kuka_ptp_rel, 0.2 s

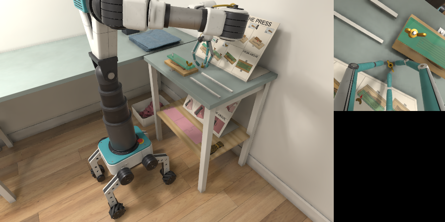R joints 82 40 -93 114 78 -85 -13, 535 -116 822, 0 0 -100, 4 100 0, 40, tips 0 -27 199, 23 13 199, -23 13 199. Torso joints 327. Base. Camera -245 -922 1382, 41 65 -63, 82 -57 -5

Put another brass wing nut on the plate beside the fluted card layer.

PTP_REL {A1 -0.26, A2 0.28, A3 0.12, A4 0.79, A5 -0.32, A6 0.06, A7 2.50}
GRIP(40.8)
SET_thumb({thumb_x 0.0, thumb_y 1.5, thumb_z 0.0})
SET_index({index_x -1.2, index_y -0.7, index_z 0.0})
SET_middle({middle_x 1.2, middle_y -0.7, middle_z 0.0})
